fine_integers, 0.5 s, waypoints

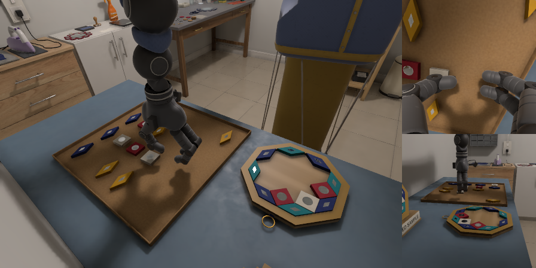R 777 -311 40, 0 0 -100, -4 100 0, 43, tips 0 -33 159, 15 32 160, -15 32 160. Camera 1103 -26 461, -67 -38 -64, -46 89 -5
77664,-31108,3993,612,-31388,75,4276,0,-3324,15896,1517,3199,15997,-1517,3204,16036

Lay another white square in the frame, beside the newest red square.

78788,-37563,1983,-844,-31410,87,4285,0,-3348,15910,1517,3231,15987,-1517,3213,16027
